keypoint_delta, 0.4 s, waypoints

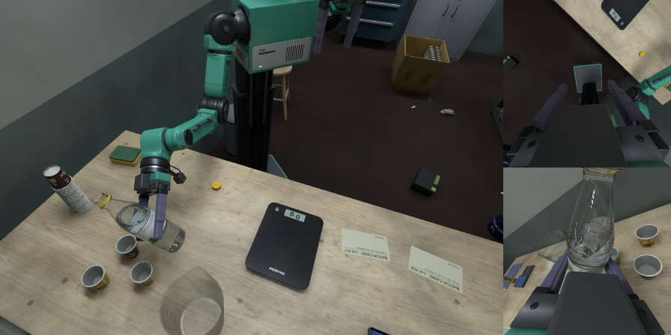R -224 539 279, 4 40 -92, -78 58 22, 59. L 204 270 653, 0 100 0, -92 0 -40, 80. Camera 681, 1 74 67, 100 -1 0

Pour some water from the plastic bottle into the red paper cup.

R511539500505481500537501497 L500500501500500500500500500
